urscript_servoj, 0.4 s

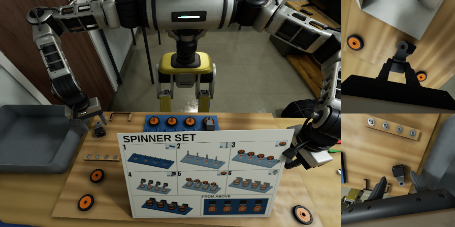R joints 92 79 -111 113 82 -72 8, 360 -372 80, 0 0 -100, 45 -89 0, 64. L joints 70 54 -77 86 -102 85 136, 487 320 85, 0 0 -100, -97 -26 0, 35. Torso joints 409. Base. Camera 701 -24 593, -62 -6 -78, -5 100 -4
servoj([1.6036, 1.3873, -1.9359, 1.9765, 1.4359, -1.2607, 0.1425]) # right
rq_move(106) # right
servoj([1.2159, 0.9423, -1.3449, 1.5002, -1.7735, 1.4883, 2.3782]) # left
rq_move(174) # left
set_torso([0.409])
set_base([0.000, 0.000, 0.0000])

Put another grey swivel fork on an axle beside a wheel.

servoj([1.6057, 1.3879, -1.9345, 1.9771, 1.4373, -1.2641, 0.1422]) # right
servoj([1.2119, 1.1344, -1.4033, 1.9762, -1.7676, 1.4871, 2.1162]) # left
rq_move(254) # left
set_torso([0.408])
set_base([0.000, 0.000, 0.0001])
